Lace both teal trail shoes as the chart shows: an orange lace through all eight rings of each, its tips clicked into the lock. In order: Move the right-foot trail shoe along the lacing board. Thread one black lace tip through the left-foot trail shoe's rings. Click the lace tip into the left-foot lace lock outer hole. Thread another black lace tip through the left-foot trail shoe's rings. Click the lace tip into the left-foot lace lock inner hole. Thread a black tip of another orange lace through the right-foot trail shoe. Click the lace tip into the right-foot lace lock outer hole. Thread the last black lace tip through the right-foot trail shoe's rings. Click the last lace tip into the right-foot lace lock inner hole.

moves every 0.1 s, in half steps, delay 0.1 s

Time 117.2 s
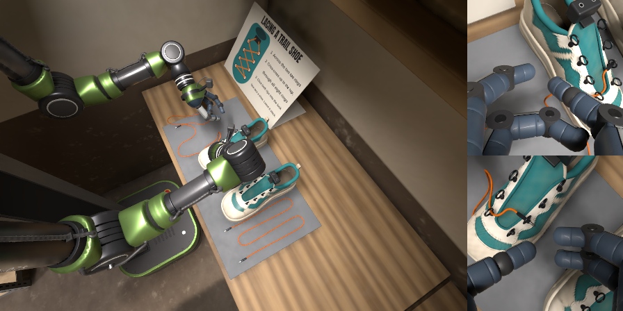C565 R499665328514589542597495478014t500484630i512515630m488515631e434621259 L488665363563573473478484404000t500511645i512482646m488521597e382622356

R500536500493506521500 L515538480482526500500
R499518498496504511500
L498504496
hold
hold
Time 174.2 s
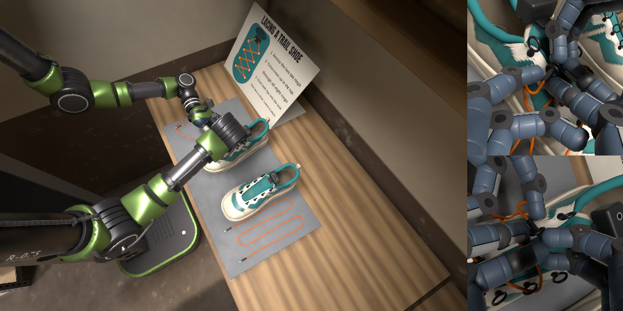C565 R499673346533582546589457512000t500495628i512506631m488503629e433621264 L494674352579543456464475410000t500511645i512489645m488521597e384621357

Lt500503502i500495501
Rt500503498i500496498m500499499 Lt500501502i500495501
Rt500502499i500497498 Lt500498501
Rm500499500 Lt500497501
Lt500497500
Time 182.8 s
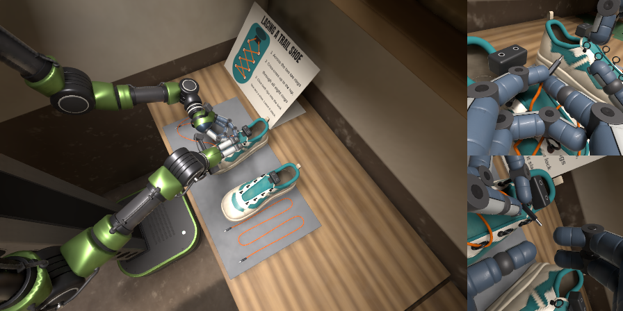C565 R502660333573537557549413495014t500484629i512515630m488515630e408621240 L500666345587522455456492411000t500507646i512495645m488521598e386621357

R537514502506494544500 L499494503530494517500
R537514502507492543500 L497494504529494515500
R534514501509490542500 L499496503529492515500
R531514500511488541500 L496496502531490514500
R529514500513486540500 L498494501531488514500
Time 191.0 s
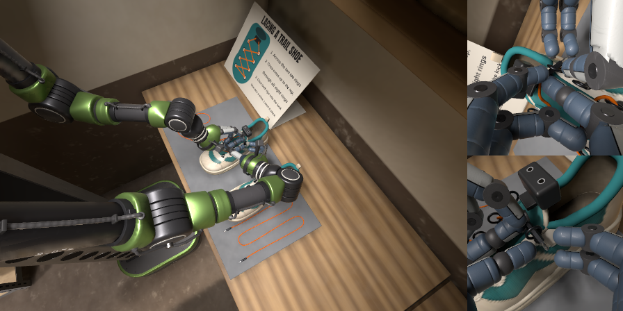C565 R512674340485554583598517507014t500484629i512515630m488515630e464611268 L505667344585548523471578445000t500506645i512495645m488521598e377622349

Lt500503500
Lt500503500
Lt500504500
Rt500505500i500495500m500495500
Lt500504502
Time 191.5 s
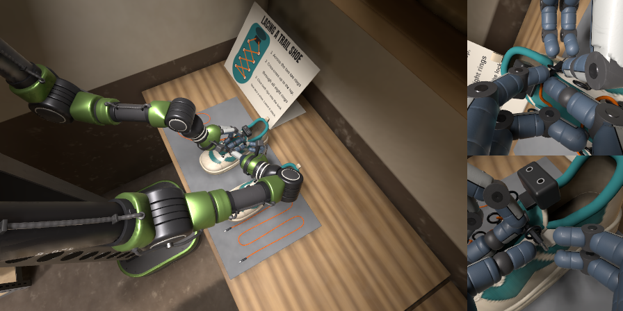C565 R512674340485554583598517507013t500485629i512514630m488514630e464611268 L505668344585548523471578445000t500508644i512495645m488521597e377622350

Rt500505500i500495500m500495500 Lt500503502
Rt500505500i500495500m500495500 Lt500500502
Rt500502500i500495500m500495500 Lt500499501
Rt500499500i500495500m500495500 Lt500498501
Rt500501499i500500499m500500499
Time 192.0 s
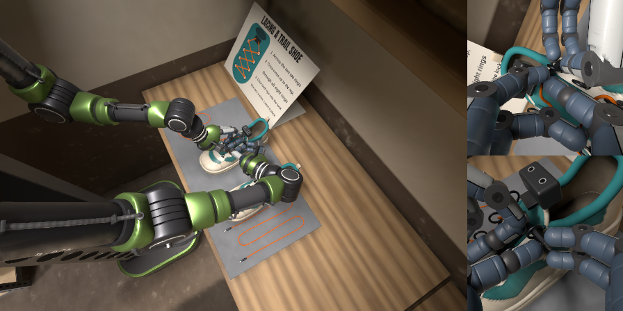C565 R512674340485554583598516507000t500489630i512507631m488506631e464611268 L505668344585548523471578445000t500507645i512495645m488521597e377622350

Rt500504498i500499499m500500499 Lt500500501
Ri500500499m500500499 Lt500502501
Lt500504501
Lt500503500
Rt500503499i500498499m500498499 Lt500503499
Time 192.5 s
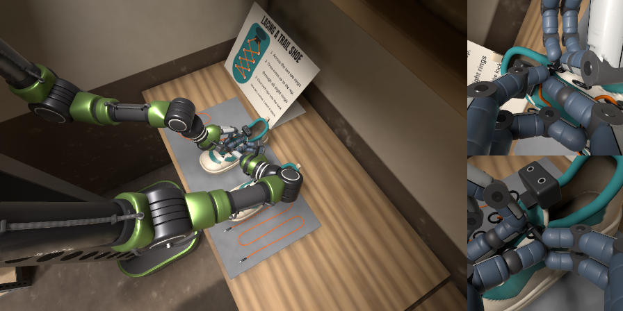C565 R512674340485554583598516507000t500492628i512507630m488506630e464611268 L505667344585548523471578445000t500506645i512495645m488521598e377622349

Lt500503499i500496500
R497498499i500497498m500498499 Lt500504500
Rt500503498i500496498m500498499 Lt500507502
Rt500504498m500497499 Lt500509503i500495501
Ri500495498 Lt500508503i500495501
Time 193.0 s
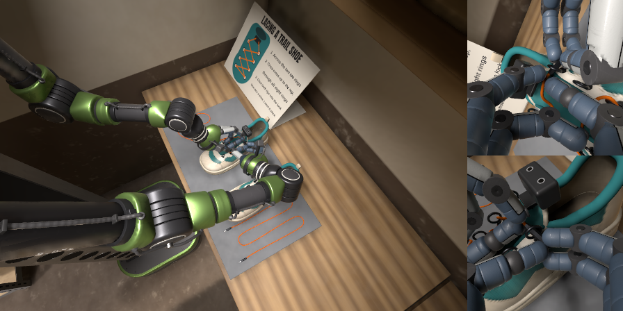C565 R512674340485554583598516507000t500494627i512506630m488504629e464611268 L505667344585548523471578445000t500509644i512492645m488521597e377622350

Rt500504498m500497499 Li500495501
Rt500505497i500494497 Lt500504502i500495501
Rm500496499 Lt500503502i500495501
Lt500501502i500496501
Rt500505497
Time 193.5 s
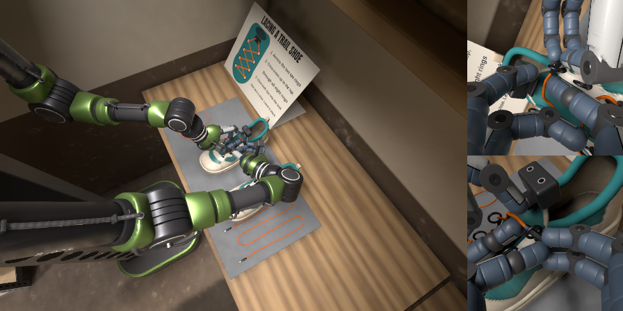C565 R512674340485554583598516507000t500495627i512506630m488503629e464611268 L505667344585548523471578445000t500510645i512484646m488521597e377622350

Ri500493497m500497498
Rt500506497 Lt500504502i500499500
Lt500506502
Lt500508503
R500500500499500498500 L499500503t500509503
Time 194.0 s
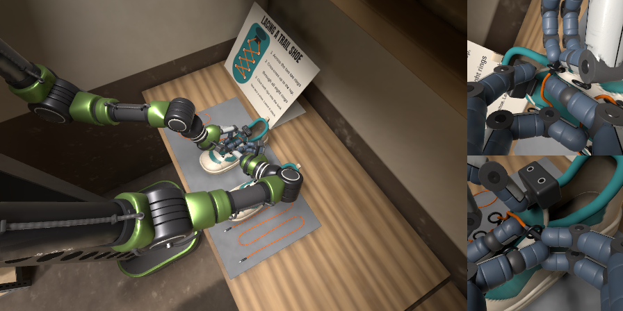C565 R512674340485554583598516507000t500495628i512506631m488503629e464611268 L505667344585548523471578445000t500509645i512482647m488521597e377622349

R505502496497500493500 L499498507t500511503
R510506493495500489500 L499496512
R511508490493500490500 L498496514
R514508491493500490500 L496496515t500507501
R512504492491502486500 L495496518t500502500
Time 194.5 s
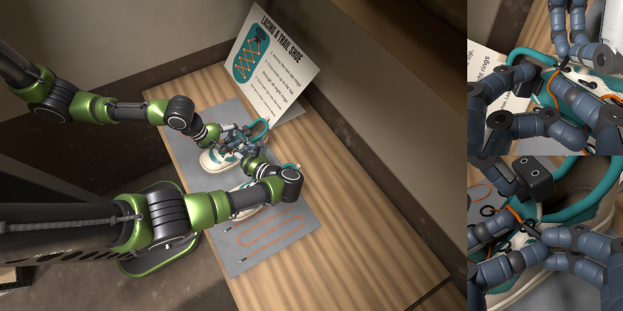C565 R514675338488557581599511507000t500495628i512506631m488503629e463611268 L505666345585548523471578445000t500515647i512482647m488521597e377622350

R510502493490506480500 L496496520t500497499
R504500489488514475500 L496494520t500493499
R498496487486524471500 L494490516t500492499
R495492485484532472500 L495488513t500492499
R494490483483536475500 L494486510t500498500
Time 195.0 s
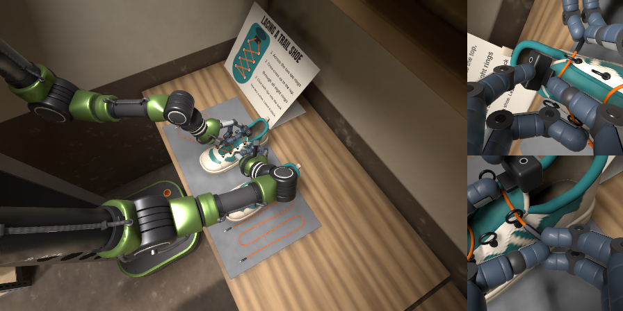C565 R516676336508565575600494495000t500495628i512506631m488503629e450617263 L504665348585548523470578445000t500508645i512482647m488521597e376622350

R496490482483538479500 L490486507t500502500
R496490482486540480500 L490484503t500505500
R497490484488538479500 L493482499498500501500t500503500
R498488486491532473500 L498478496490500503500
R499486485492524466500 L505476493476498505500
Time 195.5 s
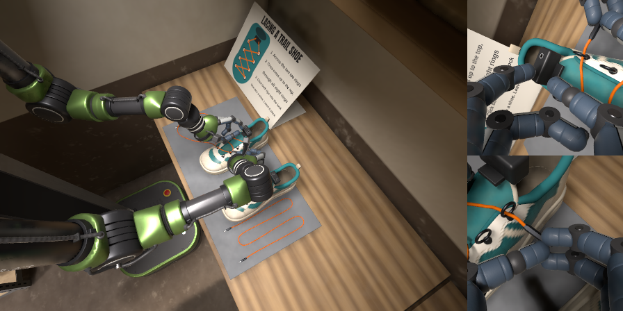C565 R516674333535569563594479472000t500495628i512506631m488503629e436621259 L503662349585548523470578445000t500511645i512482647m488521597e375622350

R499484485492516460500 L511474490464498508500
R502484486492512455500 L518472487456498510500
R501482488492510455500 L522472485454500511500
R501480488491508453500 L523472484454502511500
R500478487491506453500 L523472484454506511500
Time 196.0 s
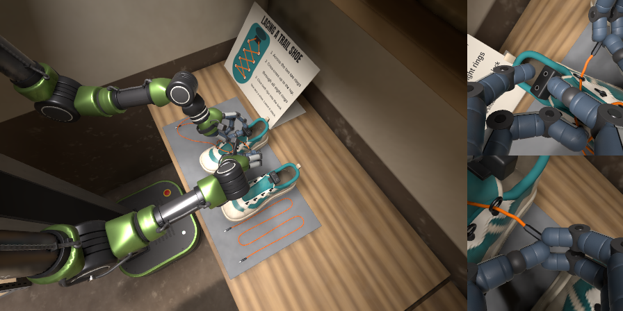C565 R517670329563557553577448464000t500495628i512506631m488503629e420622252 L507656346580559507466555424000t500511645i512482647m488521597e382622351

R500474487489504454500 L523472482454508511500
R500470487489504454500 L523472482454508511500
R501468488489502454500 L522474481457510512500
R501466488488500452500 L522474481457510512500
R500466487486498453500 L522476481457512512500
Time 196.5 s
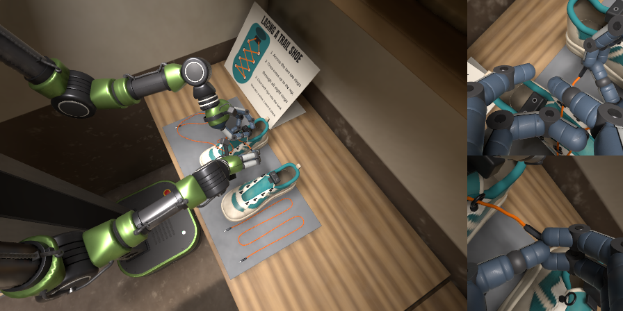C565 R518664327580536548554422468000t500495628i512506631m488503629e412622246 L512651341575564482458525413000t500511645i512482647m488521597e393620354

R500466487487498455500 L522478481455512513500
R501466484488496457500 L522478481455514513500
R506464480493496459500 L518480478458514514500
R511462468498494463500 L516484473459516515500
R516460459505492469500 L510488466459516517500
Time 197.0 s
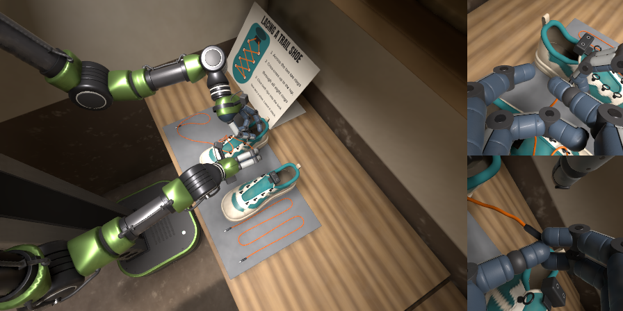C565 R520657323586515548530408475000t500495628i512506631m488503629e408621243 L516647337566561457449495414000t500511645i512482647m488521597e402616357

R519460451508490472500 L508492461459516517500
R519460451509488473500 L505494460460514519500
R519462451509490473500 L504496458461514521500
R519462456508490476500 L504496458460512524500
R518464458508490476500 L503498456460512524500
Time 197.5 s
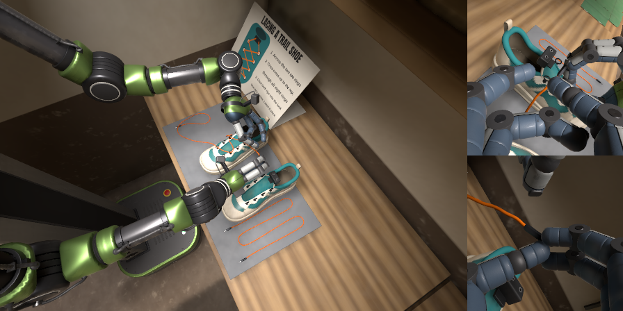C565 R524647313583493555512405471000t500495628i512506631m488503629e401620244 L518645327551552431443460428000t500511645i512482647m488521597e416610360

R516470464507492479500 L502498457461510525500
R508480476 L501498460464510526500
L499498465469508524500
L499498479481504516500
R497498499
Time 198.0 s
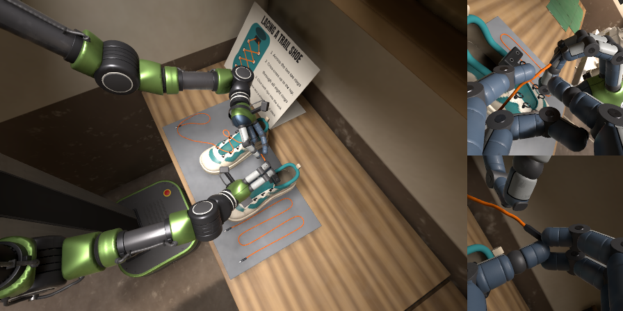C565 R526643308580484558504405468000t500495628i512506631m488503629e401620246 L518645319538542417448436444000t500511645i512482647m488521597e425604361

hold
hold
hold
L500496491505498496500
L503494483509498491500
L506492475512496488500
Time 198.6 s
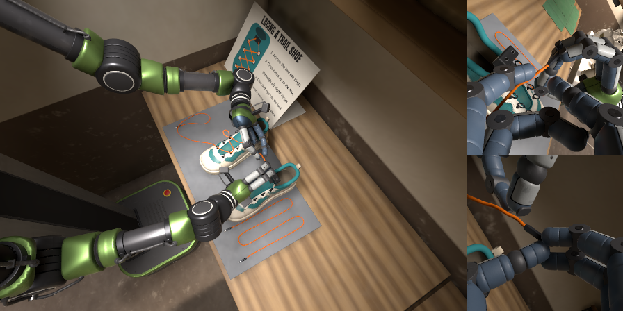C565 R526643308580484558504405468000t500495628i512506631m488503629e401620246 L519645318538541417449435444000t500511645i512482647m488521597e426604360

L506490475514496487500
L503496479510496489500
L504502485
L503506492
L505506496
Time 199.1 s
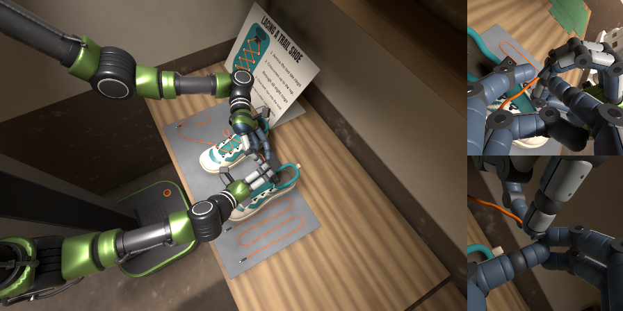C565 R526643308580484558504405468000t500495628i512506631m488503629e401620246 L520644313543544421446443438000t500511645i512482647m488521597e424605357

hold
hold
L498498501
hold
hold
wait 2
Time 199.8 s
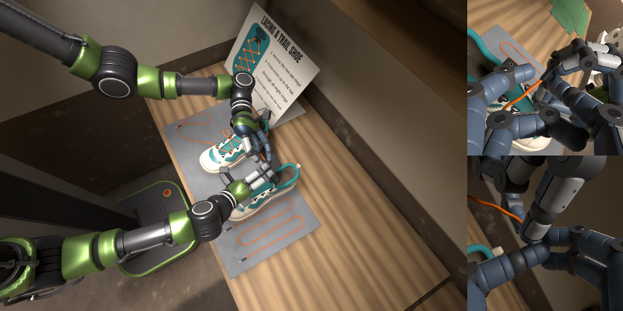C565 R526643308580484558504405468000t500495628i512506631m488503629e401620246 L521645313543544421446443438000t500511645i512482647m488521597e424605357

Lt500497500i500504500
hold
Li500504500
Li500505499
Li500505499
Li500505499
Li500505499
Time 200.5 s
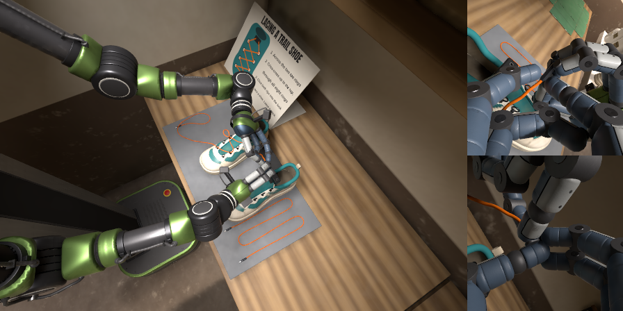C565 R526643308580484558504405468000t500495628i512506631m488503629e401620246 L521645313543544421446443438000t500508645i512489646m488521597e425605357

Li500505499
Li500505499
Lt500499499i500506498
Li500506497
Lt500498498i500506497
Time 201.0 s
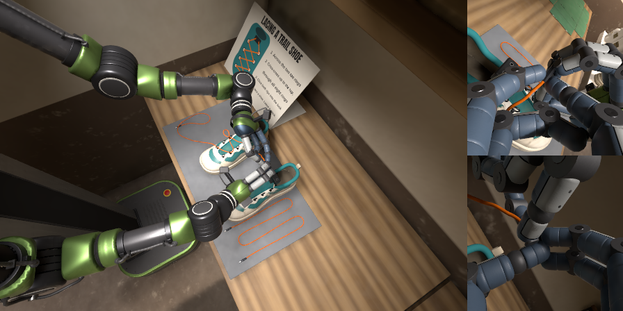C565 R526643308580484558504405468000t500495628i512506631m488503629e401620246 L521645313543544421446443438000t500508645i512492646m488521597e425605357

Lt500497498i500506497
Lt500496498i500506497
hold
Lt500495500i500506498
hold
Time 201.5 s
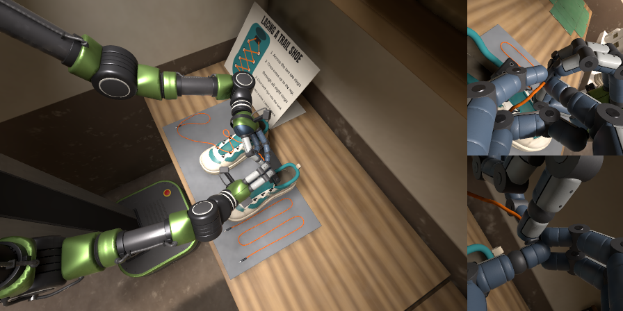C565 R526643308580484558504405468000t500496628i512506631m488503629e401620246 L521645313543544421446443438000t500508644i512493645m488521597e425605357

hold
hold
hold
Rt500504497i500495496
Rt500498499i500501498m500503500
